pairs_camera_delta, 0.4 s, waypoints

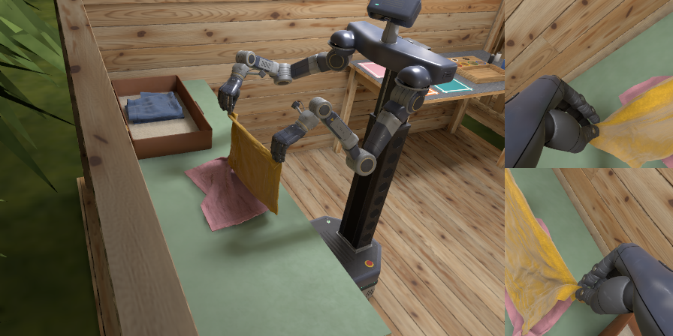R -98 -249 1864, -16 89 44, -43 33 -84, 0, tips 20 42 124, 22 55 127, 5 40 122, -13 47 122, -27 49 109. L 90 -42 1599, -24 84 49, 84 -7 53, 0, tips 13 -38 124, 21 -52 126, 3 -52 127, -12 -47 122, -28 -49 109. Base. Camera 1165, 9 -81 -58

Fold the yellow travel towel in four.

R: position x=+14 y=+18 z=+26 rotation rx=+0.0 ry=+0.3 rz=+0.3 thumb thumb_x=+2 thumb_y=+44 thumb_z=-29 index index_x=-5 index_y=-33 index_z=-17 middle middle_x=+1 middle_y=-6 middle_z=-4 ring ring_x=+0 ring_y=+1 ring_z=+0 little little_x=+0 little_y=+1 little_z=+0 | L: position x=+15 y=+19 z=+26 thumb thumb_x=+9 thumb_y=-44 thumb_z=-27 index index_x=-2 index_y=+24 index_z=-13 middle middle_x=+2 middle_y=+17 middle_z=-9 ring ring_x=+0 ring_y=+1 ring_z=+0 little little_x=+0 little_y=+0 little_z=+1 | base forward=+0 left=+0 turn_left=+0.0
